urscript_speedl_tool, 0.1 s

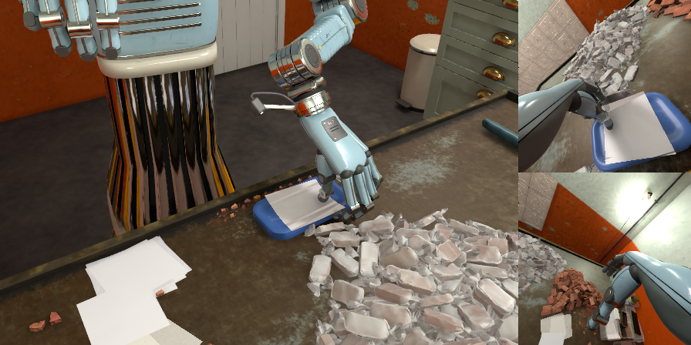R -137 149 451, 0 100 0, 17 0 -98, 108, tips 16 23 126, 25 155 127, 7 155 127, -11 156 122, -28 156 103. L 128 558 687, -12 98 15, -64 -19 74, 24, tips 17 -70 126, 25 -110 127, 6 -112 127, -11 -108 122, -28 -112 106. Camera 590, 0 58 81, 100 0 0

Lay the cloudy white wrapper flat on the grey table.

speedl(in_tool([0.000, 0.000, 0.000, 0.00, 0.00, 0.00]), a=5) # right
rq_move(0) # right
set_thumb([0.000, 0.000, 0.000]) # right
set_index([0.000, 0.000, 0.000]) # right
set_middle([0.000, 0.000, 0.000]) # right
set_ring([0.000, 0.000, 0.000]) # right
set_little([0.000, 0.000, 0.000]) # right
speedl(in_tool([0.000, 0.002, -0.042, -0.44, 0.05, 0.02]), a=5) # left
rq_move(210) # left
set_thumb([0.000, 0.000, 0.000]) # left
set_index([0.000, 0.000, 0.000]) # left
set_middle([0.000, 0.016, 0.003]) # left
set_ring([0.000, 0.000, 0.000]) # left
set_little([0.000, 0.000, 0.000]) # left
